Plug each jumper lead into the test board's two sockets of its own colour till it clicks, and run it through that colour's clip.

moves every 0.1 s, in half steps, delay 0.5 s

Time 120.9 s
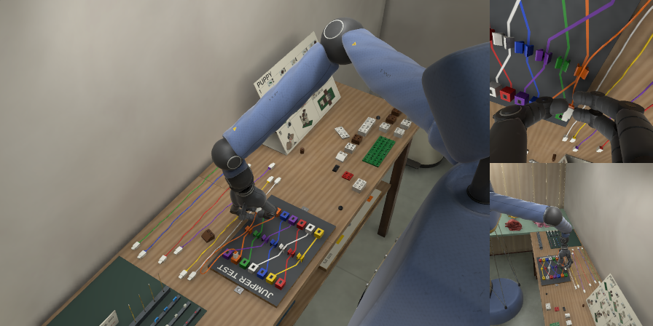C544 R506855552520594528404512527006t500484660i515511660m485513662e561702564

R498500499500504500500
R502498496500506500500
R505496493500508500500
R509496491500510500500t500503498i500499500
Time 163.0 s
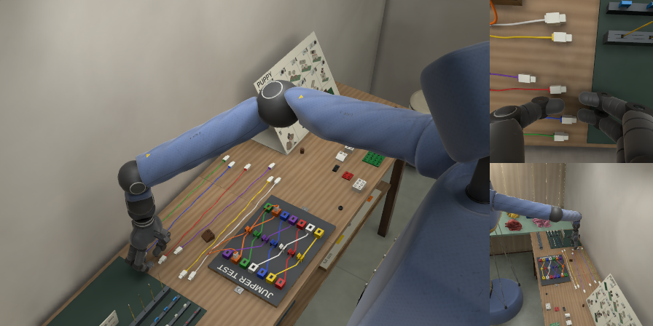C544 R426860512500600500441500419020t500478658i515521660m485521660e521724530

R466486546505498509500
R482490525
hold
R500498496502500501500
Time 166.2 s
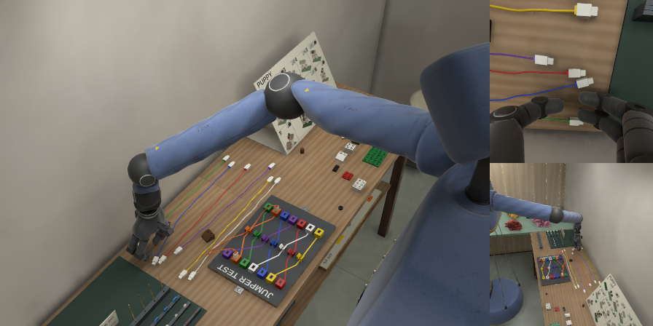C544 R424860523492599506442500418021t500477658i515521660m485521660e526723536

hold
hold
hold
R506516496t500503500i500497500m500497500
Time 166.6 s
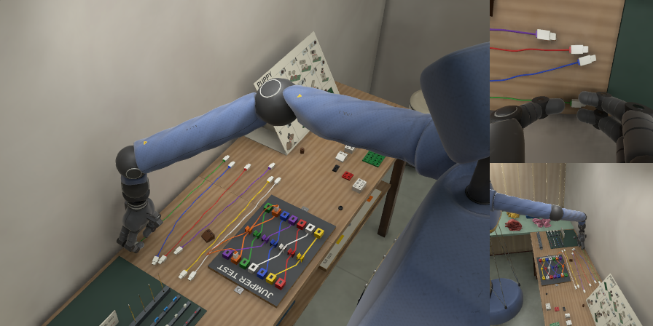C544 R414857531493600504442500418019t500478658i515520660m485520660e518723527

R511534494t500501500i500499500m500499500
R510536493500502500500t500502500i500497500m500498500
R506524496t500501499
R513516490t500504498i500497498m500497498
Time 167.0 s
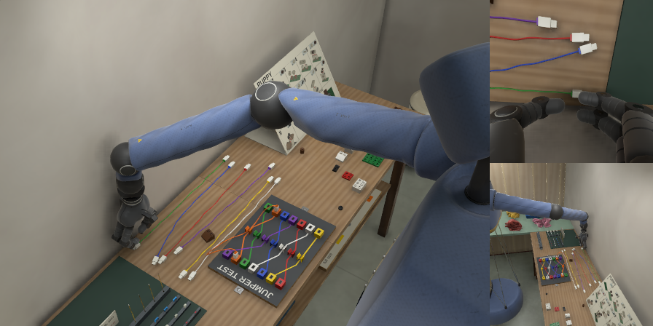C544 R413856532493600505442500418019t500478658i515520660m485520660e518722527

R523510482t500501500i500499500m500499500e507506505
R533506475t500502499i500498499m500499500e512500516
R536504472t500502499i500497499m500499501
R536504472t500501500i500499500m500501502
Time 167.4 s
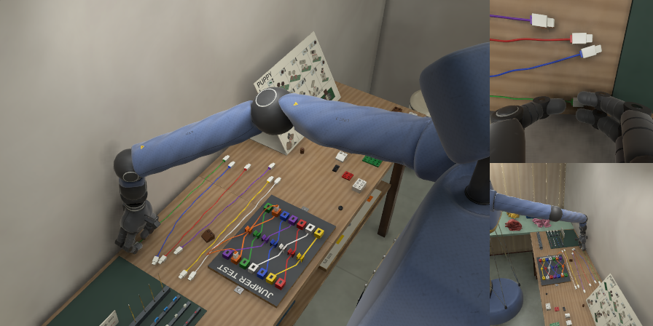C544 R414863531493600505442500419015t500480658i515518660m485518660e518727525

R532500477t500497501i500503500m500504502
R518494484t500494502i500506502m500506502
R508488492i500506501
R502476495
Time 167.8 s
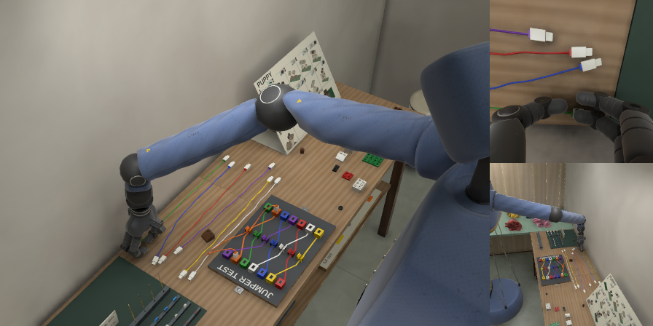C544 R420864527492600505442500419009t500483657i515515659m485514657e522726531

R502466496
R501474498m500501500
R501490498
hold
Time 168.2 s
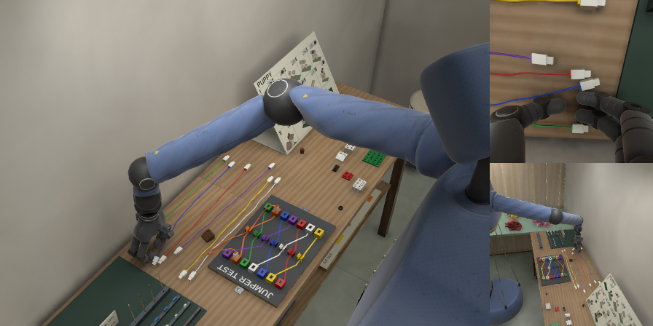C544 R424864524493600505442500419018t500479658i515519660m485519660e525726534

hold
hold
hold
hold
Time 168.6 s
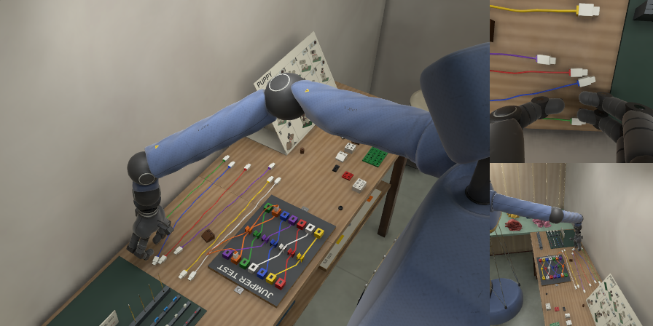C544 R424860524493600505442500419021t500477659i515521660m485521660e526723536

hold
hold
hold
R476490514t500501500i500499500m500499500
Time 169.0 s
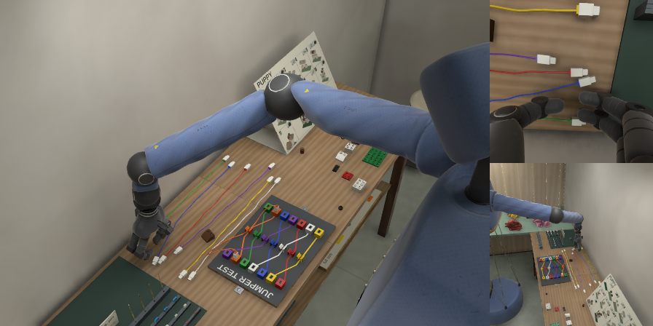C544 R424860524493600505442500419021t500477659i515521660m485521660e526723536

R452482529500498500500
R444478532
R450482528
R470488518
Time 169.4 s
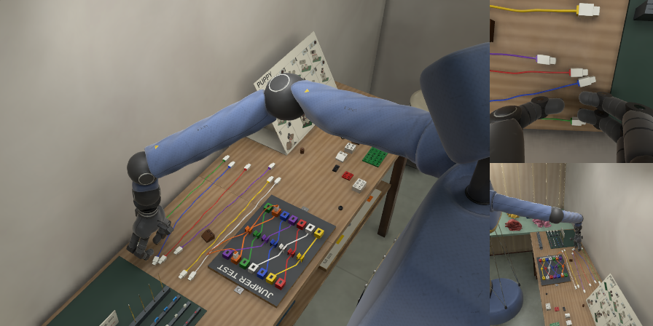C544 R424860524493600505442500419021t500477659i515521660m485521660e526723536

hold
R503496499
hold
R502500496t500503500i500497500m500497500
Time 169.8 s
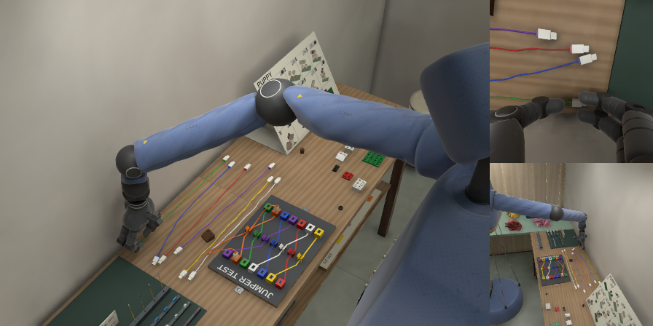C544 R414857531493600504442499418019t500478659i515520660m485520660e518723528

R504516495t500502499i500499499m500499499
R505532493t500503500i500497500m500497500
R504534495t500501499e485524476
R502524496t500501501e486518476
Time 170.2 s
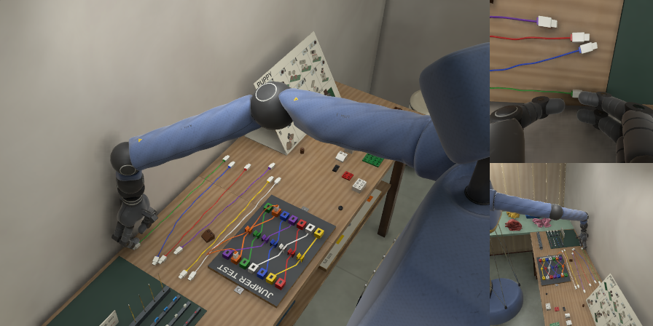C544 R413856532493600504442499418019t500478659i515520660m485520660e518723527

R502518496t500501499i500499499m500499499
R502520496t500499500i500500501m500500501
Rt500500501i500500501m500501501
R503510499t500500501
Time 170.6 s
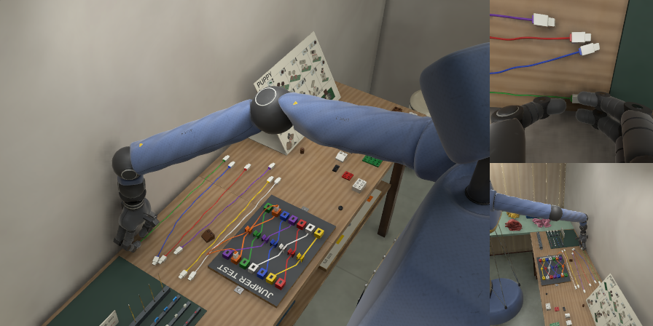C544 R413862532493600504442500418014t500481658i515518660m485517660e517726525

Ri500502502m500503503
hold
R503508497m500504504
Ri500503503m500505505
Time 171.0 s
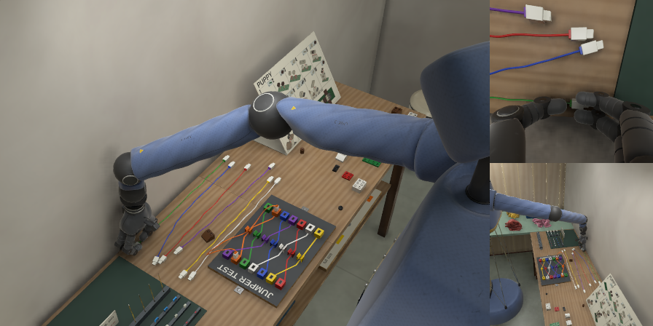C544 R413864531492600504442499418012t500481658i515516659m485515658e517728523

R510504491
R519500487500500496500i500504503m500506506
R529502480499500493500m500506505
R531504474497500492500
R534506473495500491500
R533508475495500491500t500496500i500505501m500509504
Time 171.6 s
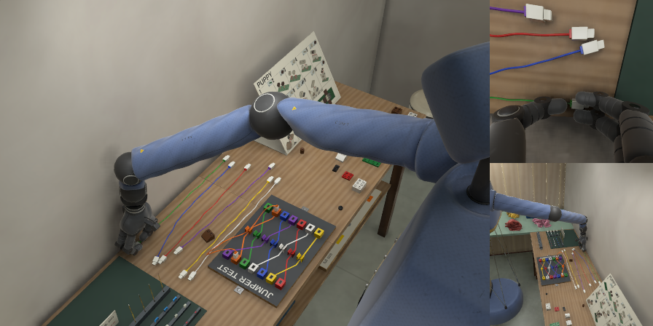C544 R413864532492600504442499418011t500482659i515516659m485515658e517728524

R531508479496500494500i500506501m500510503
R526506481498500495500i500506501m500510503
R519500487498500495500
R511490490
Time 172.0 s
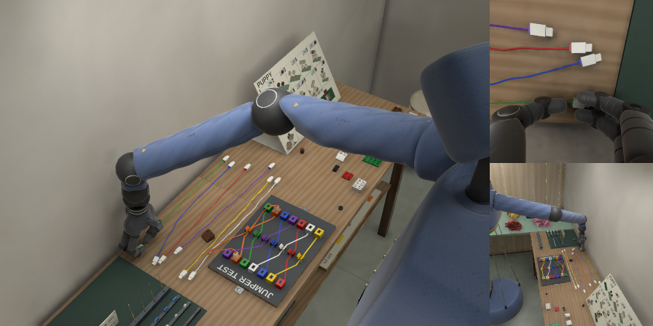C544 R418864528496600503442500418014t500481659i515518661m485517660e519727527

R505476493i500501500
R502464496i500499499m500499499
R501472498i500497499m500495498
Ri500497499m500494497
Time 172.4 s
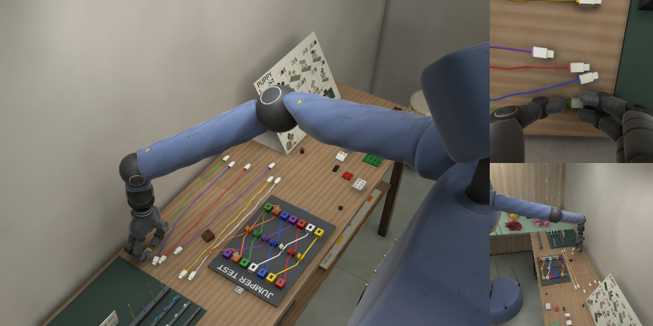C544 R423864525499600500442499419022t500478659i515523661m485523661e521727529

hold
hold
hold
R508472508t500499500
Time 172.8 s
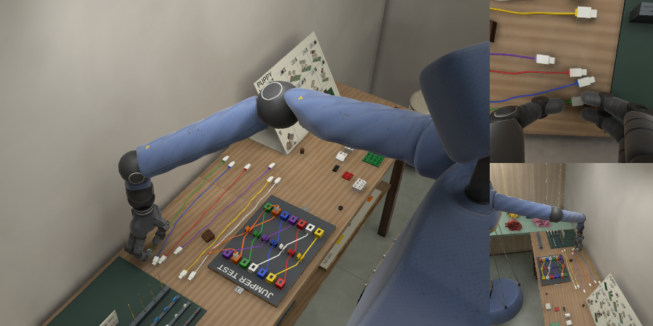C544 R424859524500600500442500419025t500477659i515524661m485526663e522724531

R518450523t500501499i500498499m500498499
R541458560t500501500i500499500m500499500e535468544
R563484591t500502499i500498499m500498499e549480552
R570494608t500499500i500500501m500500501
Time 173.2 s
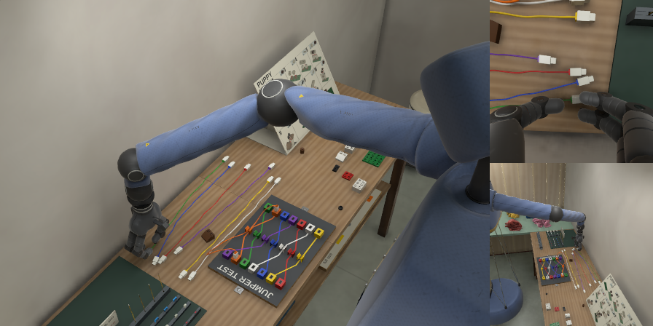C544 R424859524500600500442500419022t500477659i515521660m485521660e521724530

R570494608500498500500t500501500i500499500
R570492608i500500501
R571492606i500500499e554490541
R571492606i500501500m500500499e552490536
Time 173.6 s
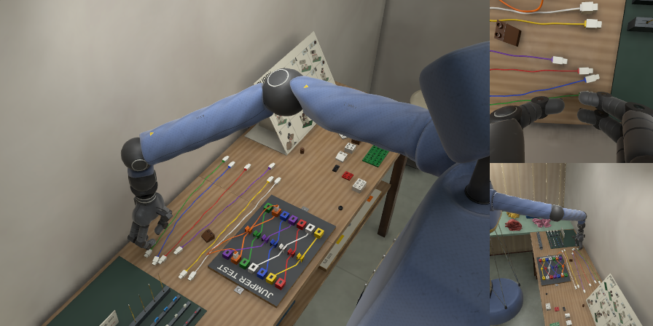C544 R430852534500600500442500419020t500478658i515520660m485520660e530717541

R571492606i500500499e549496533
R573494607t500499500e546498529
R571494606
R570492608501498498500
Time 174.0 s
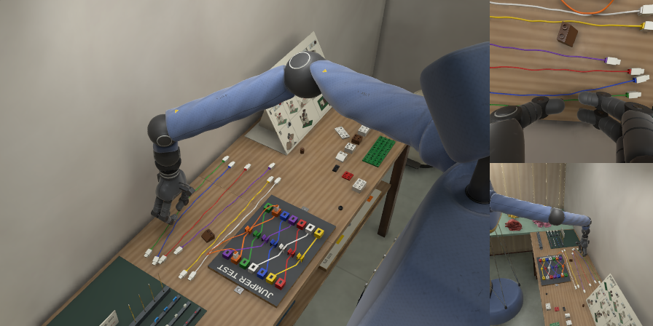C544 R445851557500600500443500418019t500479658i515520660m485521661e544714552

R571492606
R571492606
R571492606e520502509
R568494602
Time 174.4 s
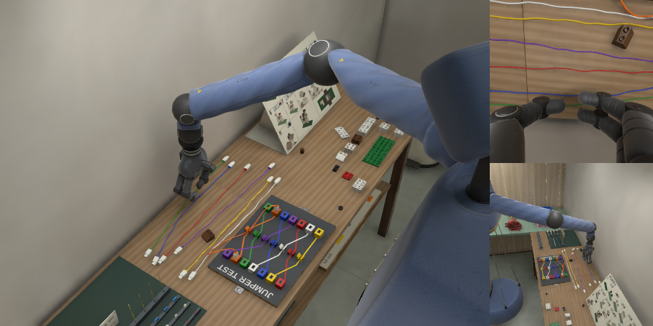C544 R460850581500600500443500418019t500479658i515520660m485520660e556712560

R560500592
R541524560502500501500
R518542523
R504534502
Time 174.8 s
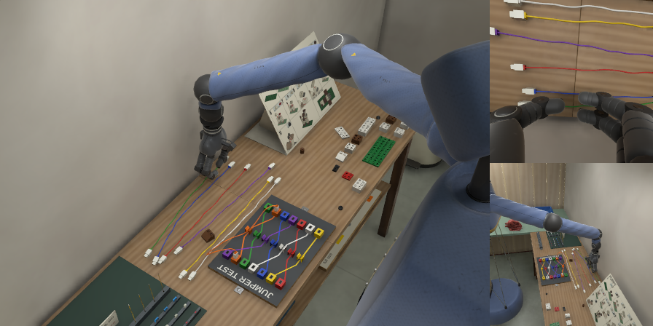C544 R476850605500600499443500418020t500478658i515520659m485520660e565711564

hold
hold
hold
hold
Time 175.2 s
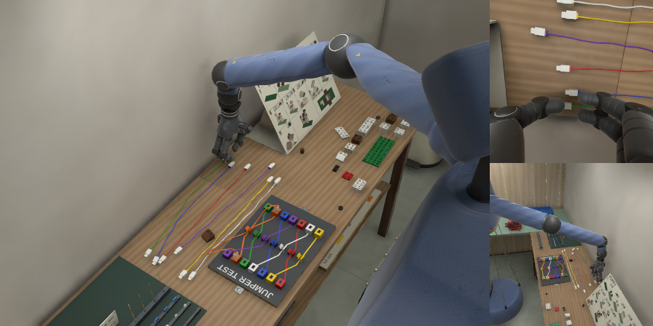C544 R486853622500600499444499417020t500478659i515520659m485520660e566716564

hold
hold
hold
hold
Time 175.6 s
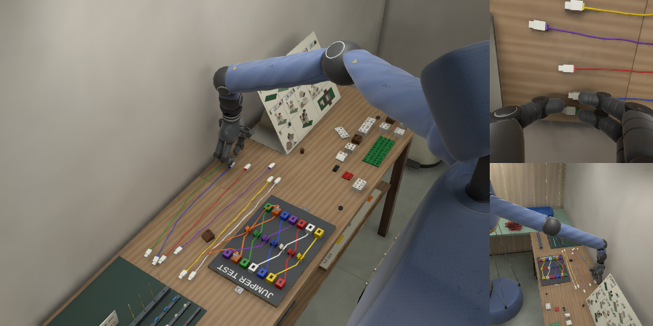C544 R486856622500600500443500418020t500478659i515520659m485520660e565717564

R504512495t500501500
R508528497t500503499i500499500m500498500
R506532496t500501500i500500501m500499500
R502524496t500503499i500498500m500498500
R502518496t500502500i500498500m500498500
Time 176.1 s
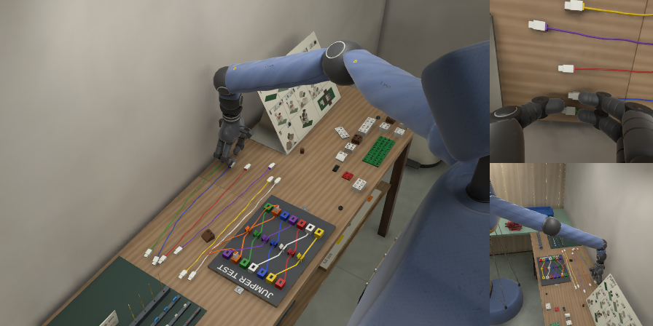C544 R486857622500600500444500417020t500478659i515520659m485520660e565717564

R503516497m500499500
R502510496t500503498i500497499m500497499
Rt500505497i500496499m500496499
hold
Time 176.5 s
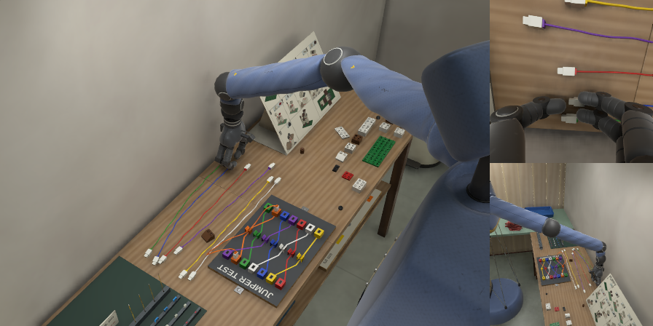C544 R487863622500600500444500417017t500480658i515519660m485519660e563722562

Ri500497500m500497500
R505504498t500503499
R508502486
R513498475t500502500i500500502m500500502
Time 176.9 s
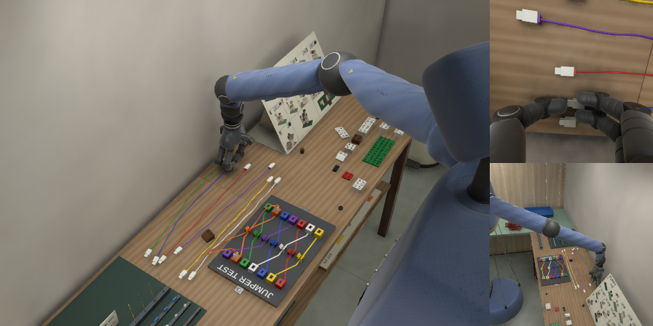C544 R487865622500600500444499417010t500483657i515516658m485516657e562724561

R517498466t500501500
R516498463t500500501i500501502m500501502
R515498465t500499501i500503502m500503502
R511498470t500495501i500506502m500506502
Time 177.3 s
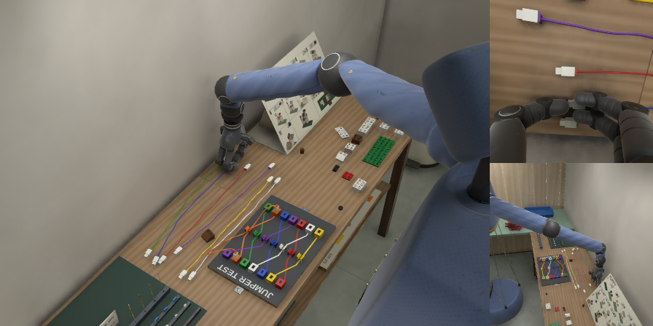C544 R487865622500600500443500418005t500485656i515513656m485513656e564724562

R508492482t500493501i500508502m500508502
R504484491t500494501i500508502m500508502
R501470494i500506502m500506502e490484502
R500460496i500502501m500502501e497478503
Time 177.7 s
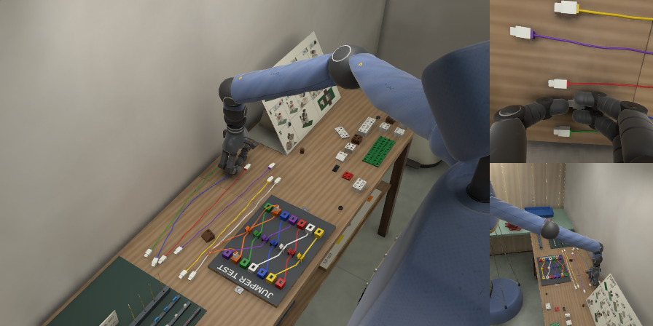C544 R490864615500600500443500418006t500485657i515513658m485513657e571721566

R501470498500498500500
hold
R501496498
hold
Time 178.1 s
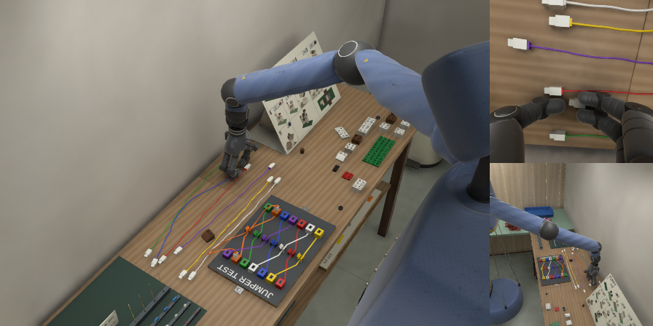C544 R491862613500600500443500418020t500478658i515521660m485521660e574717567

hold
hold
hold
hold
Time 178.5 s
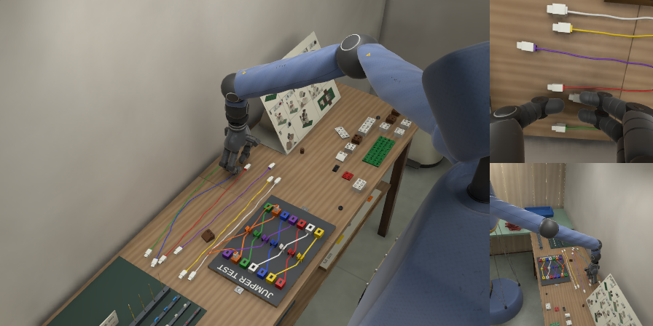C544 R491859613500600500444500417021t500478659i515521660m485521660e575715568

hold
R490492517501500503500t500501500i500499500m500499500
R479488539505500504500
R469488554506498507500
R468488558506498507500i500499500
R472488553506498507500
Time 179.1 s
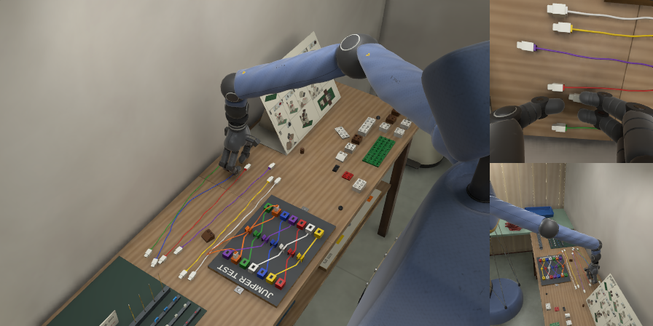C544 R491858613500600500444500417021t500478659i515521660m485521660e575715568

R478488540506500507500
R488492521
hold
hold
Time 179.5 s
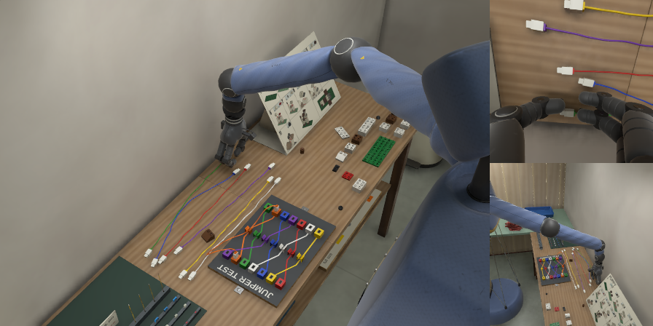C544 R485857625496600502445500417020t500478658i515521660m485520660e568717565

hold
R501514494t500503500i500497500m500497500
R499530493t500501499i500499499m500499499
R499532493500502500500t500503500i500497500m500497500
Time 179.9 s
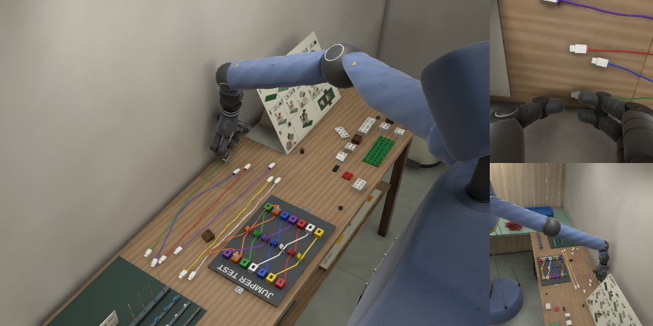C544 R482856631493600504445500417019t500478659i515520660m485520660e565719563

R500522496t500501499i500499499
R502518495t500501501i500499501
R502516496t500501499i500499499m500499499
R502508496t500499500i500501500m500500501
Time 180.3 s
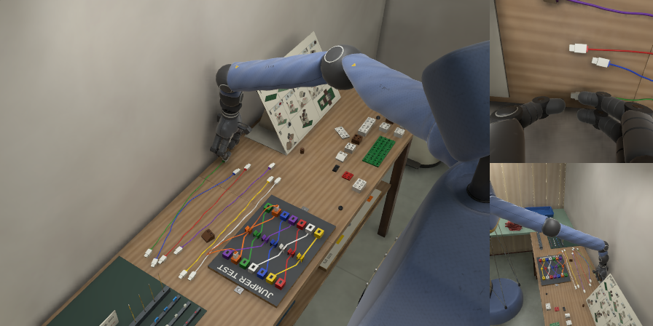C544 R482860630493600504445500417016t500480658i515519660m485519660e563722562

Rt500500501i500500501m500500501
Rt500500501m500501502
R504504495i500500502
Ri500501502m500502502
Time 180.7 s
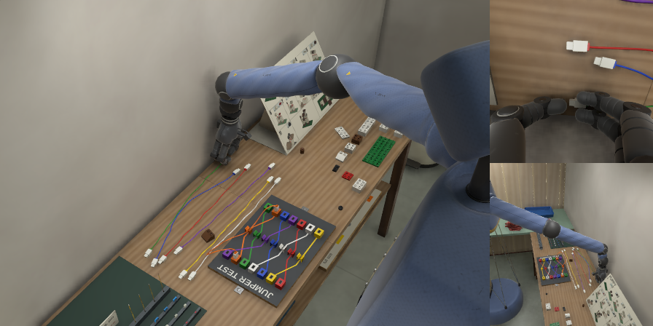C544 R481864630493600504444499417013t500481658i515517659m485517659e561726560

Rm500503503
R513500490501500498500i500502503
R520498485500500496500m500504503
R527500479496500494500
R528500475496500494500m500504503
R532502477497500492500
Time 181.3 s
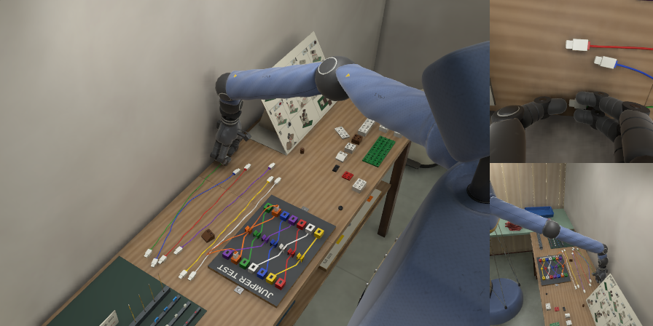C544 R481864630492600504444499417012t500481659i515516659m485515659e561726559

R531502479495500491500t500496500i500505501m500507503
R524502480i500506500m500508502
R520502485498500495500m500508502
R513494490i500504499m500507502e484500493
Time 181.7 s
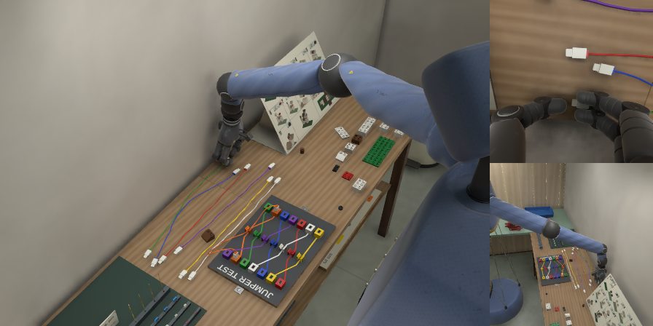C544 R485864628495600503444499417013t500481659i515517661m485516660e565724562

R507484494
R504470495
R504464495i500498500m500497499
R502472496m500496498
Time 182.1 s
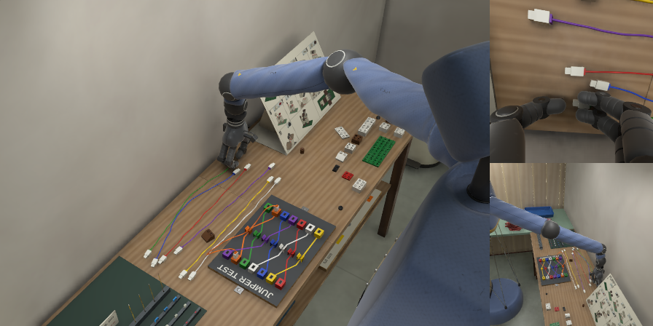C544 R490864624498600500444499417020t500478659i515521661m485521660e567723563

R500488496m500496498
Rm500497499
hold
hold
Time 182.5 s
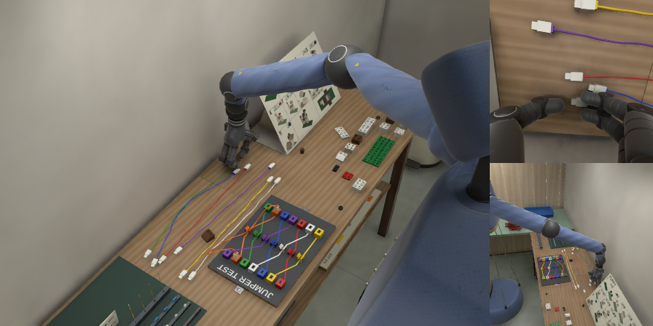C544 R491860624500600500444500417025t500477659i515524660m485526662e569718565

hold
R501496494501516498500t500501499i500499499m500499499
R498494490501538498500t500503499i500497499m500497499
R496494485503558499500t500501499i500498499m500499499
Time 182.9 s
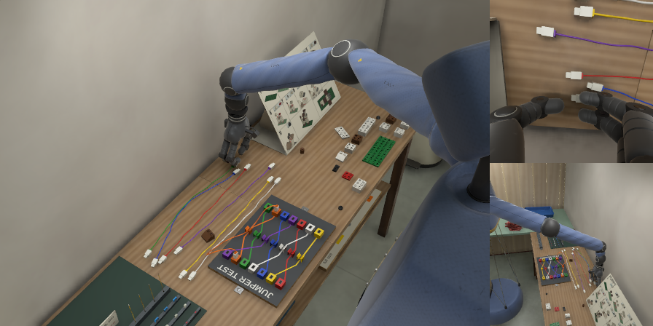C544 R491858624500600500444500417022t500477659i515522660m485522660e569718565

R495492482505574498500t500503499i500497499m500497499
R493492482505584498500t500499501i500500501m500501501
R493492482506586501500t500499501i500501501m500501501
R495492482506584501500e497522492
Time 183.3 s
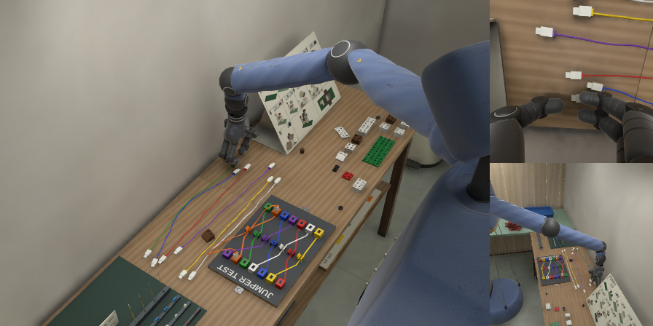C544 R491858623501600500437501422021t500478658i515521660m485521660e568719565

R496492485506578501500e489518491
R496494485504560502500
R497494488504540502500
R499494493502522501500
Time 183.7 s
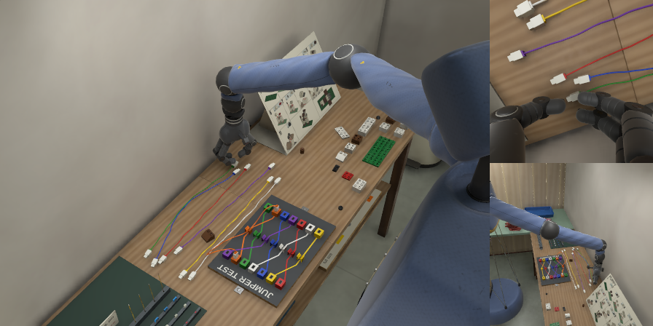C544 R489857620502600503405503468017t500479658i515519660m485519660e571723565

hold
hold
R503516503500498500500
R503534508500496500500
